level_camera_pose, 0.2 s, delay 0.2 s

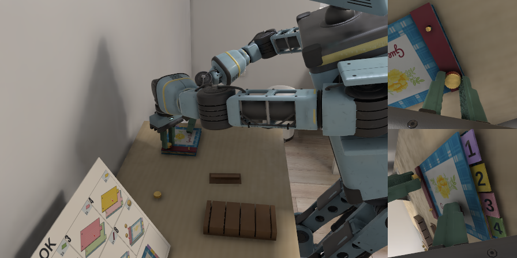R -28 709 1168, -27 57 -78, 17 82 54, 0. L -102 698 1065, 0 100 0, -71 0 -71, 21. Base. Camera 1537, -1 52 86, 100 2 0
R493677542473557422517582554000 L475674516500600500429500429021 B500500500

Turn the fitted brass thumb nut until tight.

R493678542473557423518582554000 L475675516500600500426500433000
